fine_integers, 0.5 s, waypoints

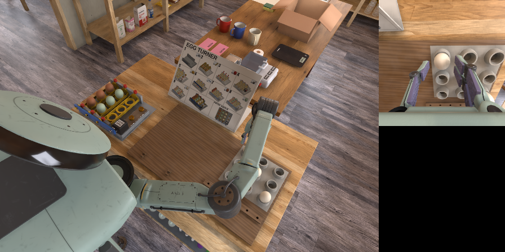R 766 -171 87, 0 0 -100, 16 -99 0, 57. Base. Camera 144 -388 985, 44 41 -80, 73 -68 4
76586,-17112,8684,31285,2533,44,5661,0,0,0

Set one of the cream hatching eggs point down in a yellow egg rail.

76381,-17268,5455,31341,2456,15,5663,-14,-7,0
